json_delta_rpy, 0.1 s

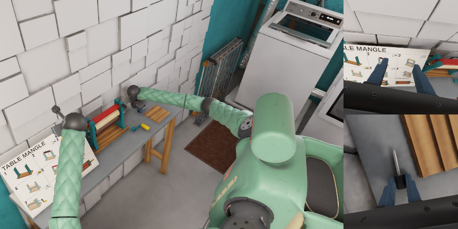R 792 -693 795, -12 -28 -95, -92 39 0, 21. L 904 -37 1175, 63 -33 -70, -46 -89 0, 53. Base. Camera 270 654 2090, 16 -73 -67, -94 -31 11

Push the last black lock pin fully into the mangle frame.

{"right": {"position": {"x": -1.2, "y": 0.6, "z": 9.9}, "grip": 0.00}}
